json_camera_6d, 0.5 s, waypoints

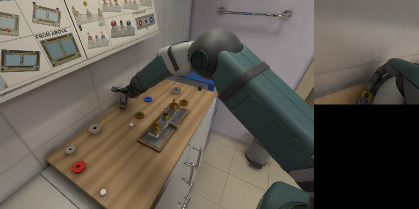R -182 5 818, -41 76 50, -15 -60 79, 6, tips 18 31 106, 19 60 108, 7 44 72. Base. Camera 553, -2 -80 -61
{"arm": {"position": [-0.182, 0.005, 0.818], "rotation": [-0.898, -0.254, -0.358, -0.146, -0.597, 0.789], "gripper": 0.006, "thumb": [0.018, 0.031, 0.106], "index": [0.019, 0.060, 0.108], "middle": [0.007, 0.044, 0.072]}, "base": [0.000, 0.000, 0.000]}

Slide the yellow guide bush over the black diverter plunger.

{"arm": {"position": [-0.182, 0.004, 0.817], "rotation": [-0.899, -0.261, -0.352, -0.135, -0.598, 0.790], "gripper": 0.000, "thumb": [0.018, 0.038, 0.104], "index": [0.020, 0.052, 0.104], "middle": [0.007, 0.044, 0.067]}, "base": [0.000, 0.000, 0.000]}
